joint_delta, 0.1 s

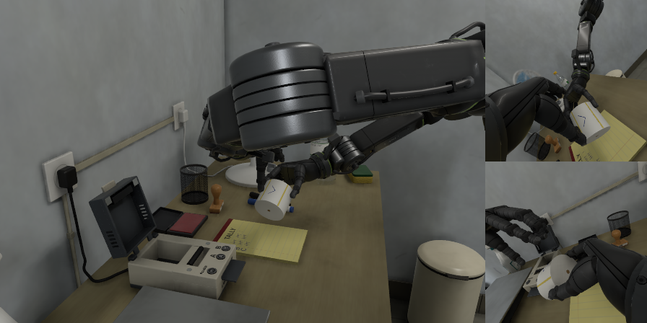R joints 72 -5 -113 62 -137 -13 -67, 461 276 149, -47 80 -37, 87 50 0, 63, tips 13 2 105, 18 79 107, 3 77 105, -10 75 102, -24 77 91. L joints 65 90 -86 108 151 -38 -85, 435 313 208, 20 -35 -91, -47 79 -40, 81, tips 13 7 104, 18 -86 105, 3 -86 105, -10 -86 102, -24 -86 87. Torso joints 737. Camera -220 739 508, 83 -45 -34, -48 -88 0

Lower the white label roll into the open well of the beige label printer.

R500500500501500500500485t502519500i499494501m501488498r500500500l500500500 L465485477480603529380500t500500500m500500500r500500500l500500500
